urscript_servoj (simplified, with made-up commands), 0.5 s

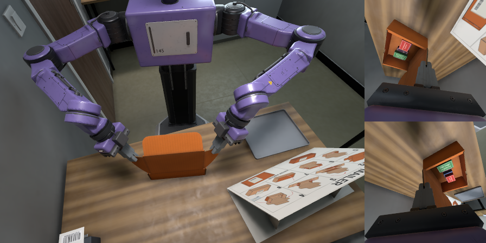R joints 91 51 91 96 -59 -77 -6, 577 -148 1017, 21 42 -88, -94 34 -7, 2. L joints 93 50 89 101 -64 -74 5, 564 127 1017, 25 -40 -88, 90 43 6, 2. Torso joints 771. Base. Camera 839 37 1579, -57 -2 -82, 3 100 -5
right: servoj([1.5840, 0.8835, 1.5966, 1.6747, -1.0218, -1.3507, -0.1023])
right: rq_move(250)
left: servoj([1.6181, 0.8784, 1.5544, 1.7664, -1.1120, -1.2945, 0.0904])
left: rq_move(250)
set_torso([0.771])
set_base([0.000, 0.000, 0.0000])

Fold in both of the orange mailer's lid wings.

right: servoj([1.6531, 0.8919, 1.4980, 1.8097, -1.2839, -1.2369, 0.4483])
right: rq_move(255)
left: servoj([1.6519, 0.8571, 1.5017, 1.8749, -1.3774, -1.2663, 0.6851])
left: rq_move(254)
set_torso([0.775])
set_base([0.000, 0.000, -0.0002])
